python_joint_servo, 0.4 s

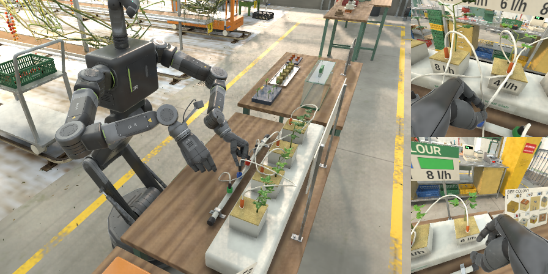R joints 73 58 -64 101 50 -71 89, 587 -297 263, 29 37 -88, 79 -61 0, 11, tips 15 29 124, 15 65 125, 6 44 74, -10 40 66, -21 39 59. L joints 68 16 -91 83 17 -58 135, 596 -50 100, 33 -59 -74, -86 -51 2, 0, tips 15 -36 125, 17 -53 126, 6 -44 68, -10 -41 60, -22 -40 55. Torso joints 336. Base. Camera 953 -1012 917, -40 73 -56, 88 47 -1
right.servo_j([1.281, 1.005, -1.121, 1.756, 0.872, -1.232, 1.557])
right.gripper.move(0.011)
right.move_thumb(0.015, 0.029, 0.124)
right.move_index(0.015, 0.065, 0.125)
right.move_middle(0.006, 0.044, 0.074)
right.move_ring(-0.010, 0.040, 0.066)
right.move_little(-0.021, 0.039, 0.059)
left.servo_j([1.194, 0.278, -1.589, 1.447, 0.298, -1.011, 2.356])
left.gripper.move(0.000)
left.move_thumb(0.015, -0.036, 0.125)
left.move_index(0.017, -0.053, 0.126)
left.move_middle(0.006, -0.044, 0.068)
left.move_ring(-0.010, -0.041, 0.060)
left.move_little(-0.022, -0.040, 0.055)
torso.move(0.336)
base.move(0.000, 0.000, 0.000)

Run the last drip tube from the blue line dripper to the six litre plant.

right.servo_j([1.281, 1.005, -1.121, 1.755, 0.872, -1.231, 1.556])
right.move_thumb(0.016, 0.028, 0.124)
left.servo_j([1.171, 0.275, -1.591, 1.425, 0.275, -0.991, 2.362])
left.move_thumb(0.015, -0.046, 0.122)
left.move_index(0.018, -0.044, 0.123)
left.move_little(-0.021, -0.040, 0.055)
